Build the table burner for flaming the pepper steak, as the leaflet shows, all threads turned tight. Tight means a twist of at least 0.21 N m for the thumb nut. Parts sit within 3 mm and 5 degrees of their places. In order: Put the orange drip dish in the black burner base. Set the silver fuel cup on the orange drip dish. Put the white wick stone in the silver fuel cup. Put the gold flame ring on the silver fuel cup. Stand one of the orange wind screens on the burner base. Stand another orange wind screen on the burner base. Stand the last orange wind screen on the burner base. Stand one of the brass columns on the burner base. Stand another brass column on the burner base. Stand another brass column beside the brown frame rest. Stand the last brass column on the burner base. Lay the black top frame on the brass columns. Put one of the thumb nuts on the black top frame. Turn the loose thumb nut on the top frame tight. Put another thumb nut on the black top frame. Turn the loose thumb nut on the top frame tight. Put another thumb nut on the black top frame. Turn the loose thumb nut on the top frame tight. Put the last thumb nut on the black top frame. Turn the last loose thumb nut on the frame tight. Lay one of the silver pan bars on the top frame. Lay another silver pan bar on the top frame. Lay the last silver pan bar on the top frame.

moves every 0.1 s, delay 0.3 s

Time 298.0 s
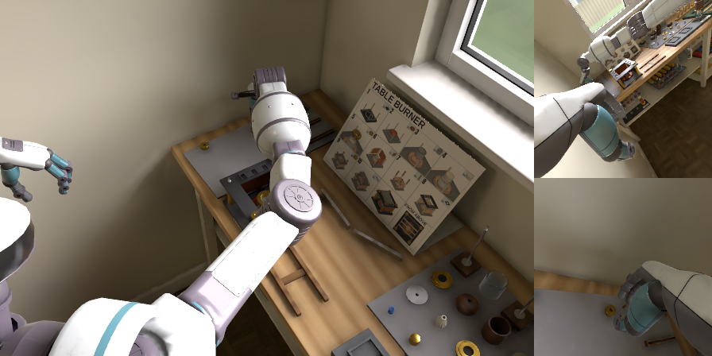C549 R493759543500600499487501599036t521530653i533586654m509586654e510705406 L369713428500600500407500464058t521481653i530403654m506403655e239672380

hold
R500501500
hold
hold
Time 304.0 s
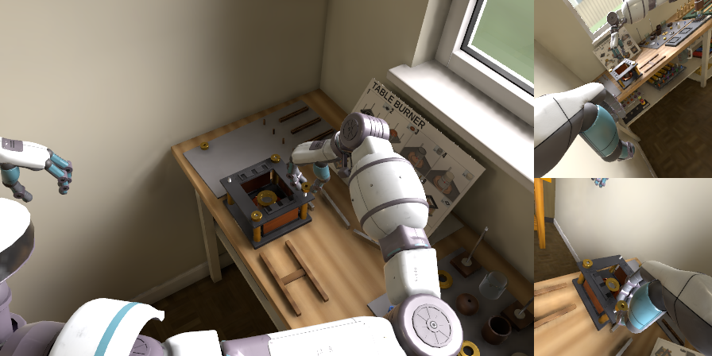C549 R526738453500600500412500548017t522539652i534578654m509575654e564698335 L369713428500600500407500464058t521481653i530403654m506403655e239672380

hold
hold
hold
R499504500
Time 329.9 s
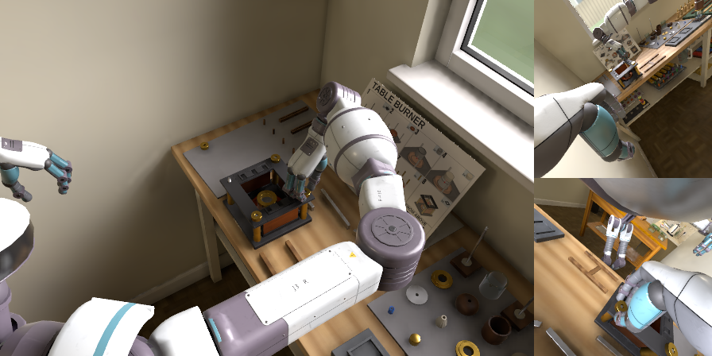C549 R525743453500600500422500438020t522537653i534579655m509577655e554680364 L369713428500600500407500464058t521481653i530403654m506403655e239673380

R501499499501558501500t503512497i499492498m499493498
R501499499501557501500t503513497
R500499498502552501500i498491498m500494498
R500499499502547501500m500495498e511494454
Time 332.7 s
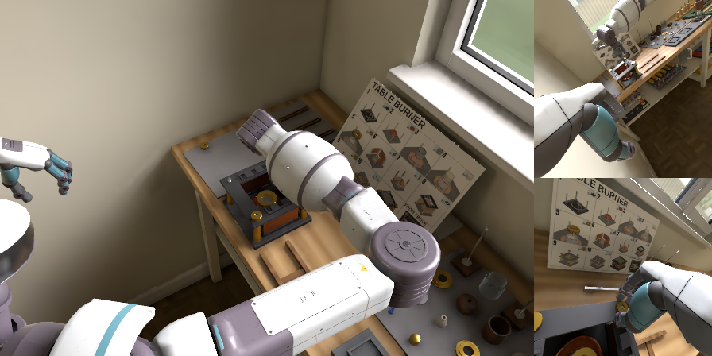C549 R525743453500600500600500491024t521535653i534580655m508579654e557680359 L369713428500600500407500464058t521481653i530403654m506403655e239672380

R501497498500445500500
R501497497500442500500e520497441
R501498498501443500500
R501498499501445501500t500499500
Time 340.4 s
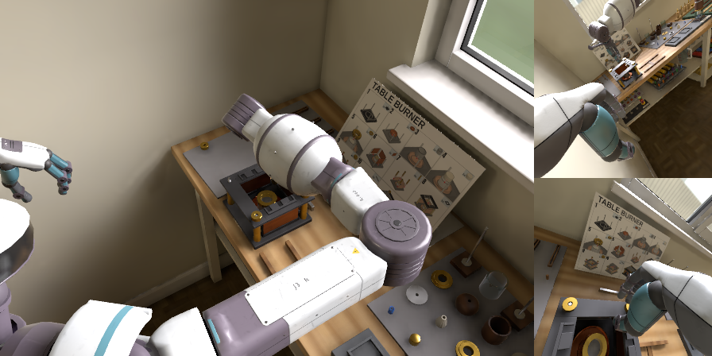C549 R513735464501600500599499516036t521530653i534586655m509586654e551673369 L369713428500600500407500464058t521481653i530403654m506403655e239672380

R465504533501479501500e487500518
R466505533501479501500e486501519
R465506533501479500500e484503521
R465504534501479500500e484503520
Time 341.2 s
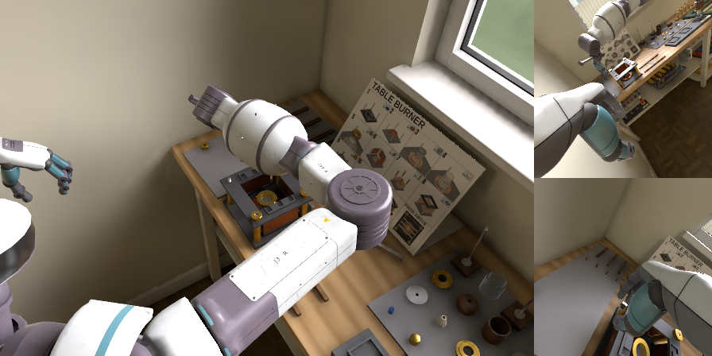C549 R485739491501600499574500568035t521530653i534586655m509586654e538673387 L369713428500600500407500464058t521481653i530403654m506403655e239673380

R465505533501479500500e481505518
R465505534501479501500e480506518
R466508534501479501500e479508518
R466514533501479501500e477511519
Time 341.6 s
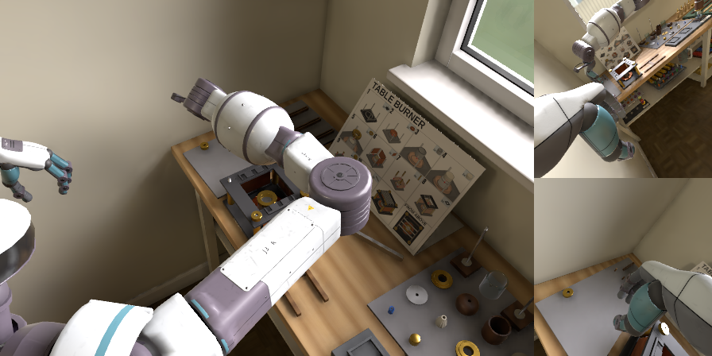C549 R472741505501600499551501586035t521530653i534586655m509586654e530674395 L369713428500600500407500464058t521481653i530403654m506403655e239673380

R470527529501481501500e478517517
R476541523501485501500e480523515
R486544514502491501500e488524508
R495538506e494520504
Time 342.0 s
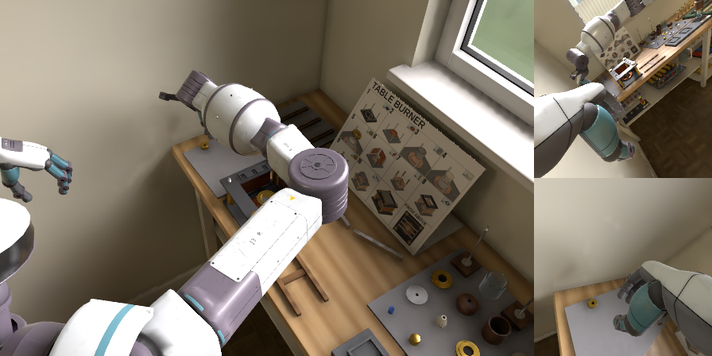C549 R458745518501600499524501597035t521530653i534586655m509586654e520678403 L369713428500600500407500464058t521481653i530403654m506403655e239672380

R500521502e499512500
R501510499
hold
R501500500500500500500
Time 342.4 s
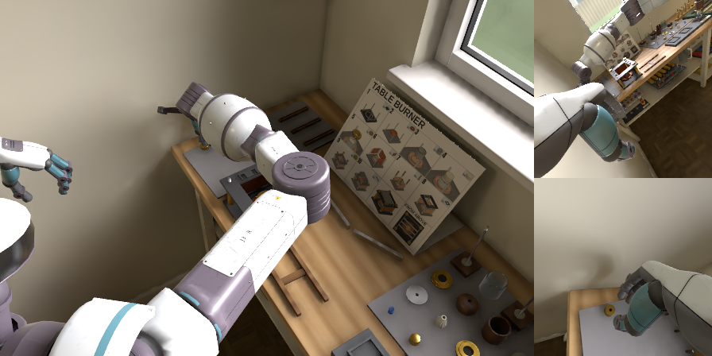C549 R453760523501600500513500599035t521530653i534586655m509586654e517685405 L369713428500600500407500464058t521481653i530403654m506403655e239673380

hold
R500501500
hold
R499502500
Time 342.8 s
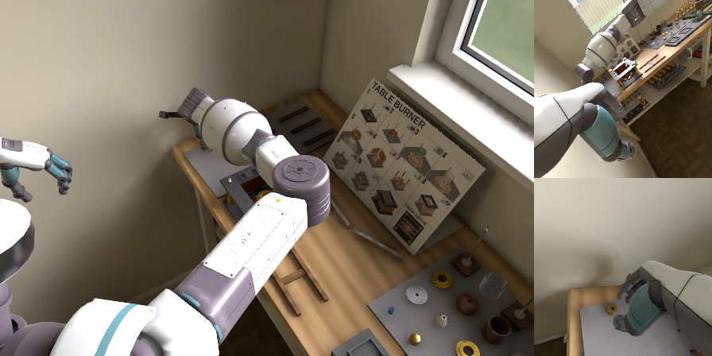C549 R453761523500600500513500599035t521530653i534586655m509586654e517686405 L369713428500600500407500464058t521481653i530403654m506403655e239673380

R495506502
R491512503
R492517503
R495519501
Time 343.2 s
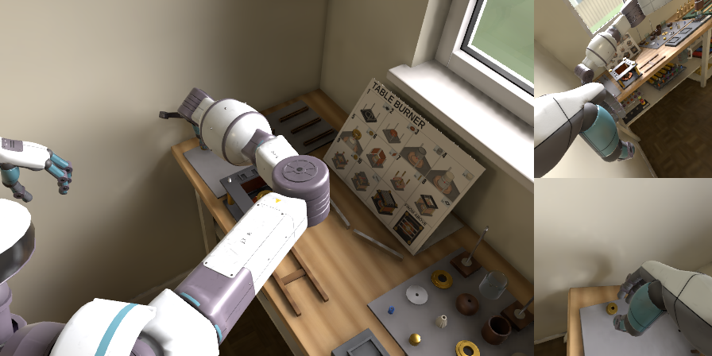C549 R452762523500600500513500599035t521530653i534586655m509586654e516686405 L369713428500600500407500464058t521481653i530403654m506403655e239673380

R499516500
R500511500
hold
hold
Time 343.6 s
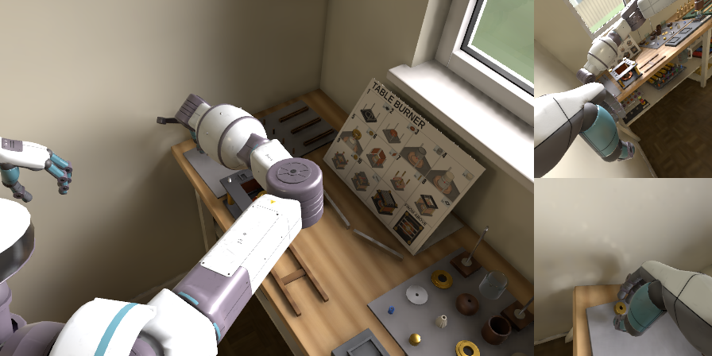C549 R450769524500600500513500599035t521530653i534586655m509586654e514690407 L369713428500600500407500464058t521481653i530403654m506403655e239673380

hold
hold
R500501500t501502500i500497500m500498500
R500500500t501506500i500493500m500494500
R500499500t500509500i500494500m500491500
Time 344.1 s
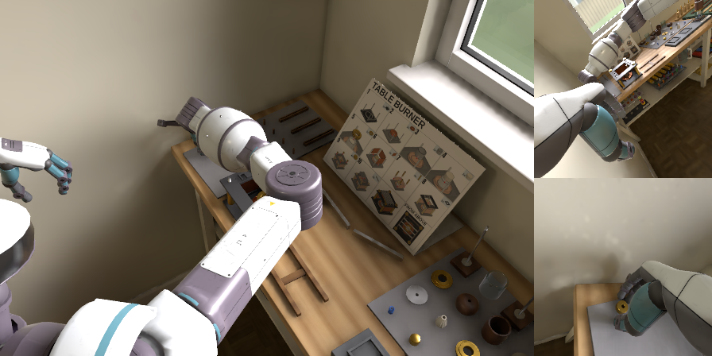C549 R450770524500600500513500599035t521530653i534586655m509586654e513691407 L369713428500600500407500464058t521481653i530403654m506403655e239673380

Rt500510500i500494500m500495500
Rt500503500i500500499m500495500
Rt501502499i499496499m500498499
Rt502514495i498491497m500492496
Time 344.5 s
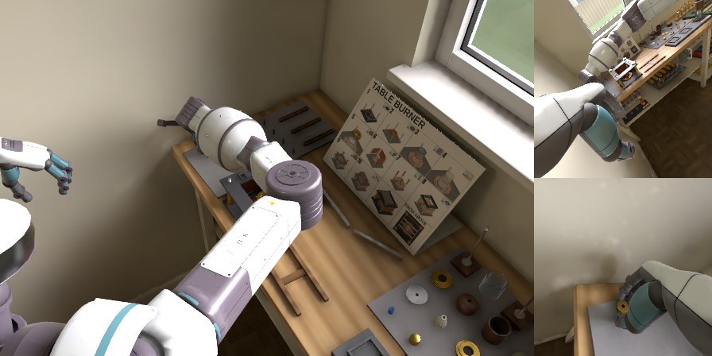C549 R450769524500600500513500599021t521537653i534580655m509579655e514691407 L369713428500600500407500464058t521481653i530403654m506403655e239673380

Rt503525491i498486496m499488495
Rt503528490i498485496m499488495
Rt502528490i498484495m499488495
hold
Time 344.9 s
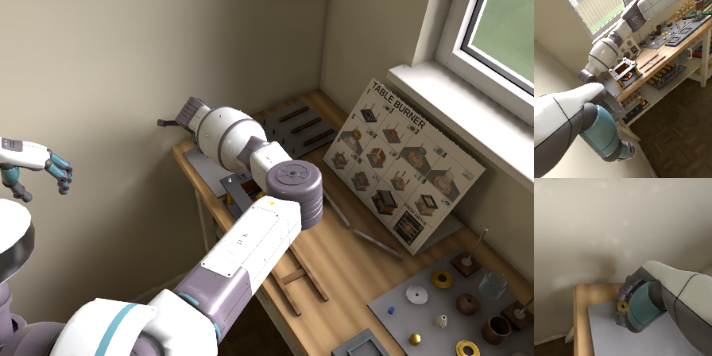C549 R450769524500600500513500599018t522539652i533578654m509576653e514691407 L369713428500600500407500464058t521481653i530403654m506403655e239673380

Rt502526490
Rt502525491
R500494500t502523492i498486495m500490496e501493500
R501484498500499500500t501522492
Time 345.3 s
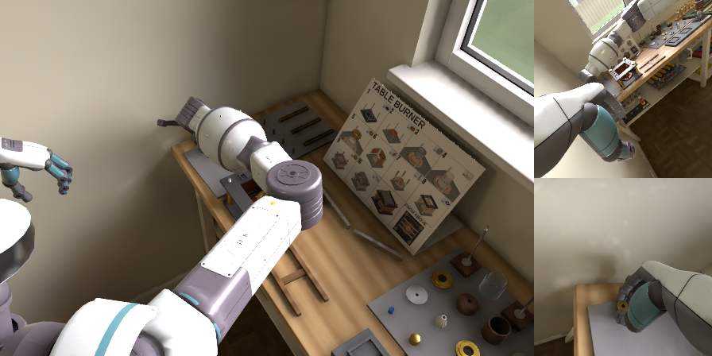C549 R450769524500600500513500599016t522540652i534578655m509576653e514691407 L369713428500600500407500464058t521481653i530403654m506403655e239673380

R504476492500495500500t501521493i498487496
R509474480500488500500m499491496
R512477471500483500500
R515479467500481500500t501520493e536487472
R514481467499481500500i497488496m500491497e533487472
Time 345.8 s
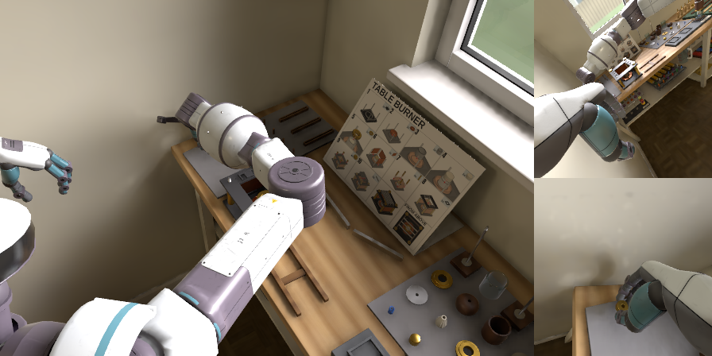C549 R451763522500600500509500600017t522540652i535578655m509576654e519686404 L369713428500600500407500464058t521481653i530403654m506403655e239673380

R514480468499481500500e531487472
R514483468499480501500e529491472
R514482468499480501500
R515480467499480501500
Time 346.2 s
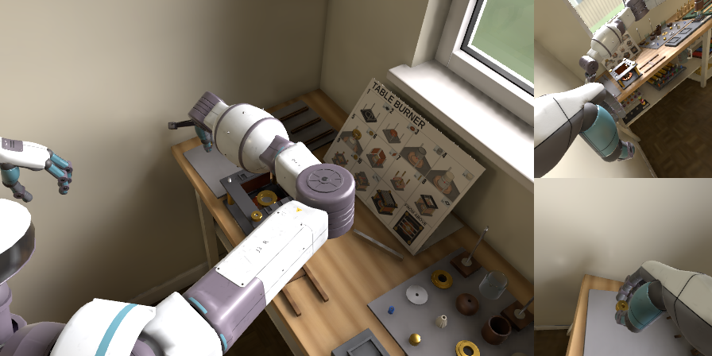C549 R456754509501600501483499599017t522540652i534578655m509576654e532681393 L370713428500600500407500464058t521481653i530403654m506403655e239672380

R514481467499481500500
R515481467499481500500
R514482467499480500500
R514481467499480501500t504519494m499493497e518496475
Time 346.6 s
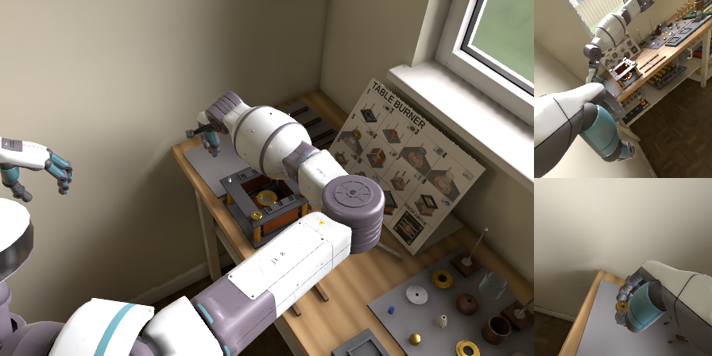C549 R462747496501600501457500590016t520540652i534578655m509575654e543679381 L369713428500600500407500464058t521481653i530403654m506403655e239672380

R514482468499480501500
R514481468499481500500
R514481468499481500500
R513485468499481500500
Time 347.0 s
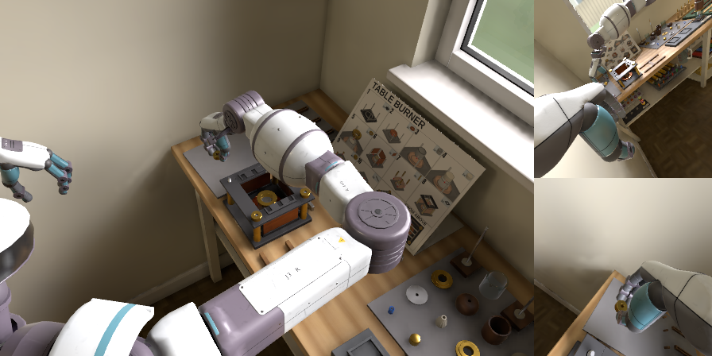C549 R467740483500600501435499576016t520540652i534578655m509575654e550677371 L369713428500600500407500464058t521481653i530403654m506403655e239673380

R513493471498482500500
R509504478498486500500e506502488
R505515489
R502517497t505518494m500494497
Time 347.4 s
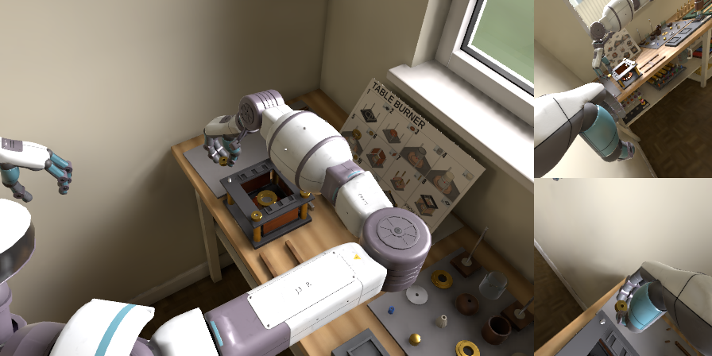C549 R472733470500600501418500557016t520540652i534578655m508574654e555678362 L369713428500600500407500464058t521481653i530403654m506403655e239673380

R500511500
hold
hold
Rt504520494i498486496
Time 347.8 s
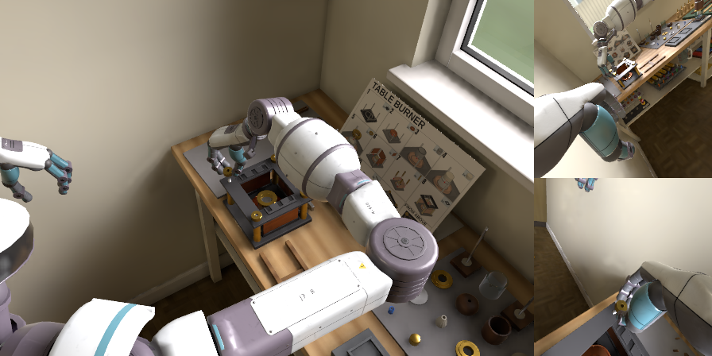C549 R474738466500600500413500549016t520540652i534578655m509574653e556680361 L369713428500600500407500464058t521481653i530403654m506403655e239672380

hold
hold
R501504500
R501508500
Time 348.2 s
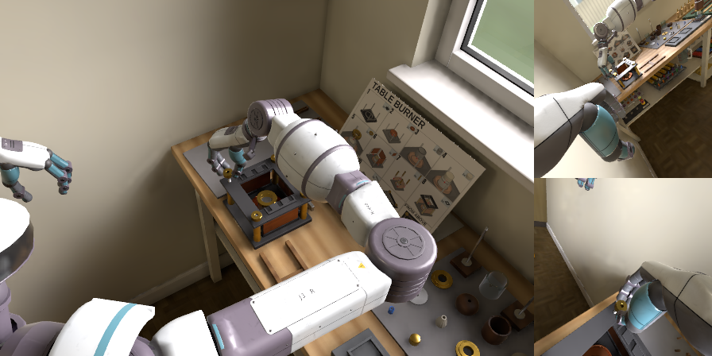C549 R474738466500600500413500549016t521540652i534578655m509574653e556680361 L369713428500600500407500464058t521481653i530403654m506403655e239672380

R501509500t504518494m500495498
R500506500i498487496
R500503500t504518495
hold
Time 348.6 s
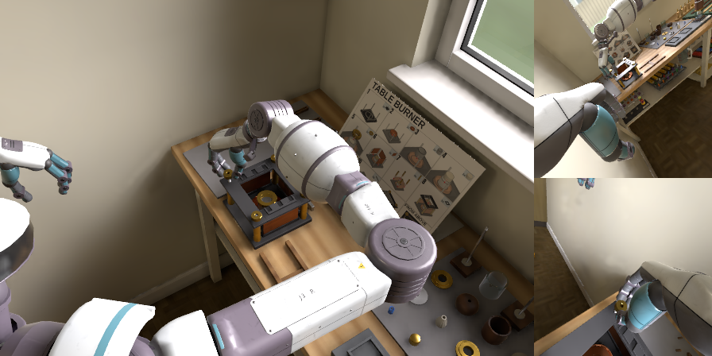C549 R475740466500600499413501549016t521540652i534578655m509574653e556681361 L369713428500600500407500464058t521481653i530403654m506403655e239672380

Rt504517495
hold
hold
R500504500
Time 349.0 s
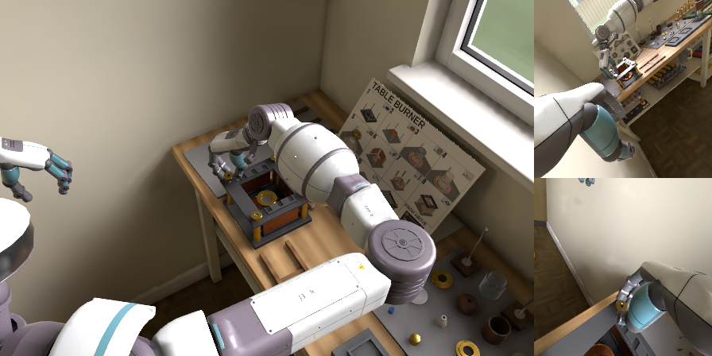C549 R475741466500600500413500549016t521540652i534578655m509574653e556681361 L369713428500600500407500464058t521481653i530403654m506403655e239672380

R500507500
R500507500t504516495m500496499
hold
hold
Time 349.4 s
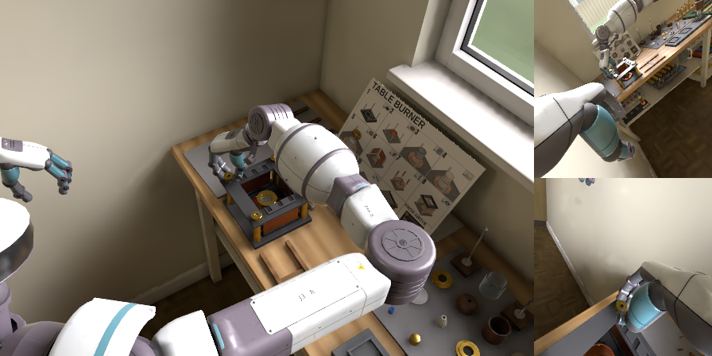C549 R475742466500600500413500549016t521540652i534578655m509574653e556682361 L369713428500600500407500464058t521481653i530403654m506403655e239672380

Ri498488496
R500502499
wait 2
R500502499500514500500
R500501499500527500500e507489487
R500500498500535500500
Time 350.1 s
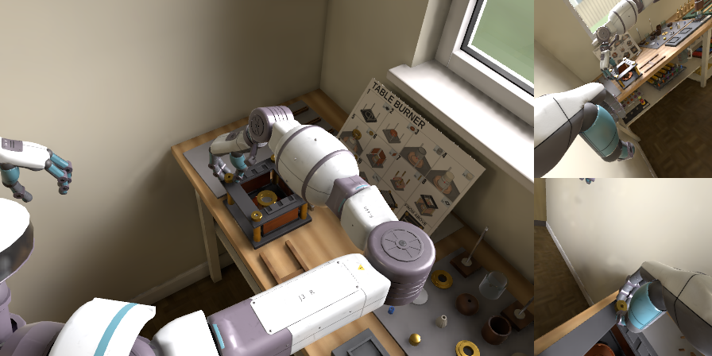C549 R475743466500600500413500549016t521539652i534578655m509574654e556682361 L369713428500600500407500464058t521481653i530403654m506403655e239672380

R499500498500535500500t505518494m499496498
R498500498500536500500e503505493
R498500499500536500500e500518498
R498500499500537500500t505519494i498488496m500495498e497529503
